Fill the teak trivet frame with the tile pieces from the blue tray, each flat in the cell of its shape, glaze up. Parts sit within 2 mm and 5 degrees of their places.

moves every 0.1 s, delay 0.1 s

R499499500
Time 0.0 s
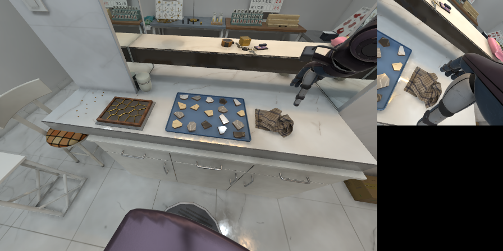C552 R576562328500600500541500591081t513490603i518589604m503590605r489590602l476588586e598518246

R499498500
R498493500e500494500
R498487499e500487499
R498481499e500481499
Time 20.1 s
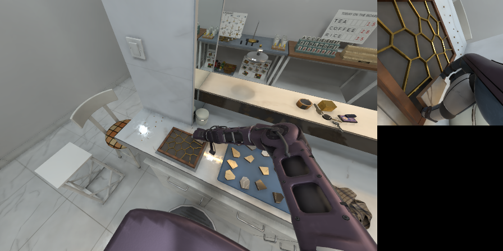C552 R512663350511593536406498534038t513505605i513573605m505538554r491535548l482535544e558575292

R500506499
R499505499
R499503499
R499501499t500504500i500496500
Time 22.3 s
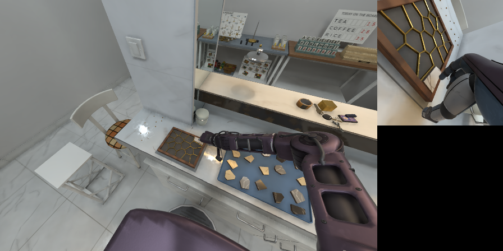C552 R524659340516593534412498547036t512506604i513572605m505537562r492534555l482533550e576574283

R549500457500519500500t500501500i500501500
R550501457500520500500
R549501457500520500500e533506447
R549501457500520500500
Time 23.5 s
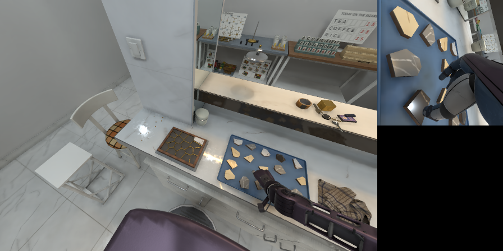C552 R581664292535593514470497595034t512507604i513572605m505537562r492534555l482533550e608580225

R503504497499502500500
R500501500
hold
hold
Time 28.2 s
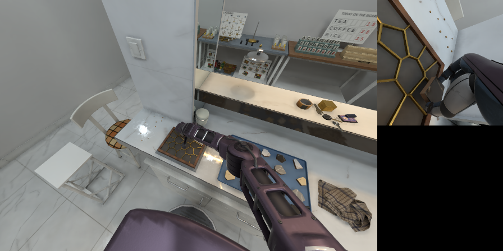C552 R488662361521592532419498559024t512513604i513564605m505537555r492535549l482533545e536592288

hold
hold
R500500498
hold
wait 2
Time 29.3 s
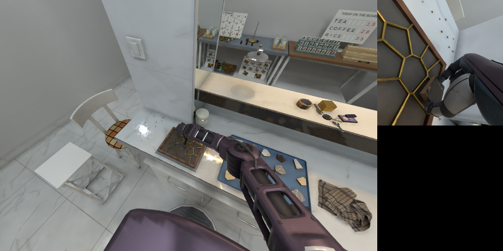C552 R488664361521592532419498558024t512513604i513564605m505537555r492535549l482533545e536593288

R499504499t500506499i501494499r500501499l500501500e496505497
R499503500t500502500i500498500r500500499e497505497
R500502500t500499500i500501500r500499500l500499500e498505497
Rt500497500i500503500r500499501l500499500e499503498
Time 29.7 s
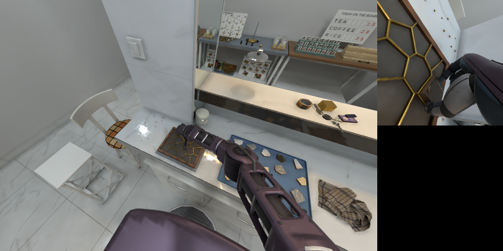C552 R489666361521592532419498558025t512513604i513564605m505537555r492535548l482534544e534595286

R500500499t500495500i500505500
hold
R499499499t500498500m500500502r500500501l501500501
R499495499m500500504r500500503l500500502
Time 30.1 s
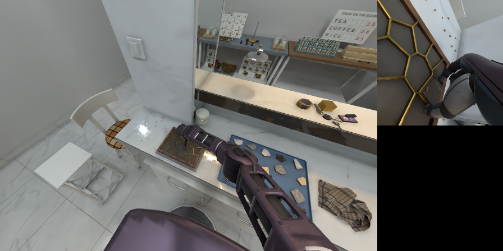C552 R489666361521592532419498558030t512510604i513568605m505537555r492534549l482533545e534596286

R501489499t500495500i500506500m500500505r500500504l501500503
R509485500500501501500m500500505l500500502e518500499
R519484501499503501500r500500503e524502497
R532488501498505501500m500500502l500500501
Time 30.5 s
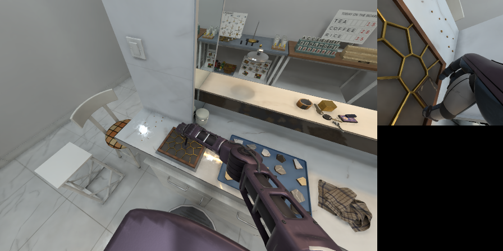C552 R490663360520593532419498558037t512505605i513574606m505537560r492534553l482533547e538596286

R541491501498506502500m500500501l500500501
R552495500497508503500m500500501r500500501
R560498498496509503500l500500501
R564499495496510503500l501500502
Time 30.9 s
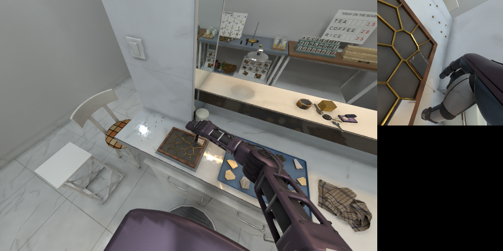C552 R506659361520594527424498565040t512503604i513575606m505537562r492534555l482533548e552596284

R564499493497510503500
R564499490497510504500
R562500488497509504500e538492482
R562500485496509504500
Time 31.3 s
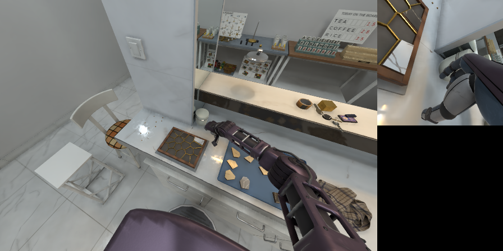C552 R533659358519596520434497576040t512503604i513575606m505537562r492534555l483532550e569595277

R561499482496509504500
R560500479497510504500
R559500476498510504500
R558500473497510504500
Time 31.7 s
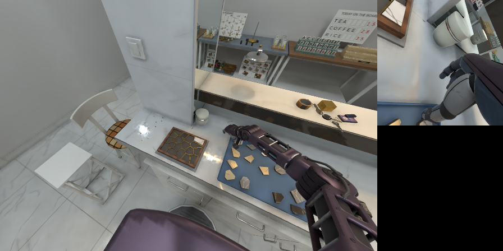C552 R558659351515598513445497584040t512503604i513575606m505537562r492534555l483532550e584592268

R556499471497509504500
R555499468498509504500e526490469
R554499466498510504500
R552499463498510504500
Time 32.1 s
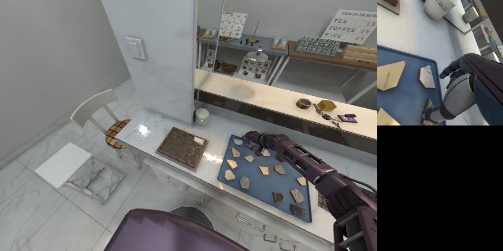C552 R579659341511599508456498590040t512503604i513575606m505537562r492534555l483532550e595589255

R550500461498509505500
R548503458498509505500
R545507458498509504500
R538512462499509504500
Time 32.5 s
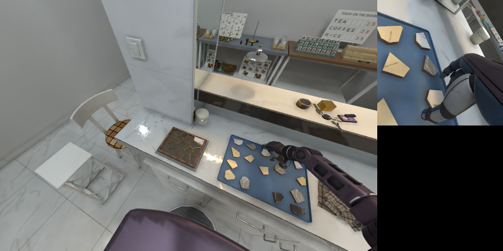C552 R603659323504600504470497595040t512503604i513575606m505537562r492534555l483532550e602587240

R530514468499507503500
R520513477499505502500
R512510486
R505505493
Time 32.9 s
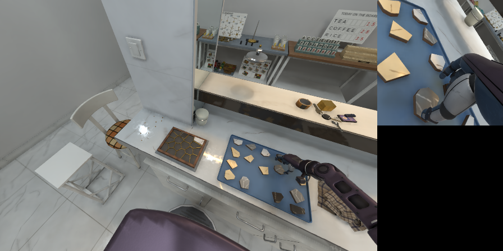C552 R616664310500600503480497598040t512503604i513575606m505537562r492534555l483532550e603589232

hold
hold
hold
hold
hold
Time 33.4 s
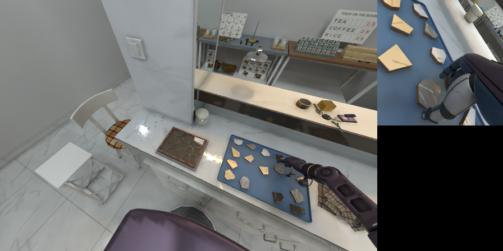C552 R618666308500600502481498598040t512503604i513575606m505537562r492534555l483532550e603590231

R498499501
R497499501
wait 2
R499499500
hold
R499502500
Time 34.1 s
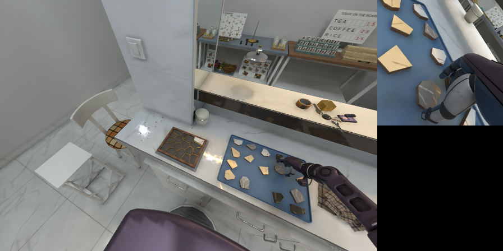C552 R618666308500600502481498598040t512503604i513575606m505537562r492534555l483532550e603590231

R499507500
R499511500
R499510500500501500500
R499508500t500504500i500496500
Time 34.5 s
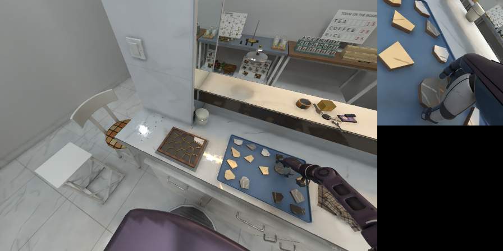C552 R618669308500600502481498598040t512503604i513575606m505537562r492534555l483532550e602592232

R499505500500500500500
Rt500504500i500496500
Rt500504500i500496500
Ri500496500
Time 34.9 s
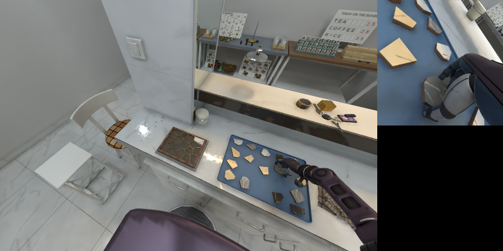C552 R618671308499600502481498598035t512507604i513571606m505537562r492534555l483532550e600594234

Rt500503500i500496500
Rt501504500i500495500
Rt500501500i500498500
Rt501506500i501494500m500500499r500500499l500500499
Rt501507499i501493499m500500497r500500497l500500498
R499496499t500508499i500492499
R499491499t500509499i500492499m500500497l501500498
R494483501m500500497r500500498l501500498e509486495
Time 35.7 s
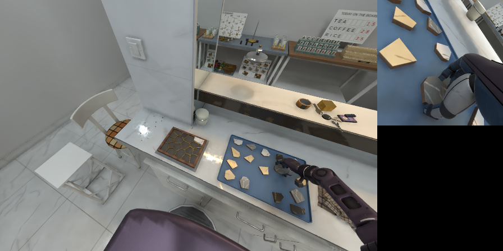C552 R618671308500600502481498598030t513510604i513567605m505537560r492534553l482533548e601593233

R486475504500498500500r500500498
R475473508500497500500m500500497r500500498l500500498
R464478511500496500500
R454486514500494500500m500500498r500500498
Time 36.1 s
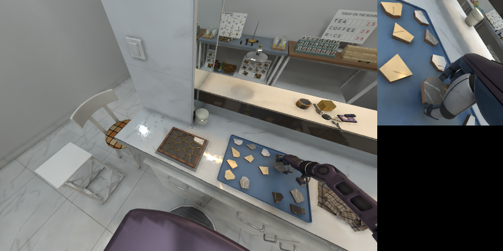C552 R615663309500600502480498598029t512510604i512567605m505537557r492534551l483533547e604587231

R445493517500493501500
R439498520500492501500
R438499520500492500500m500501499r500501499l500501499e493505523
R437499520500492500500
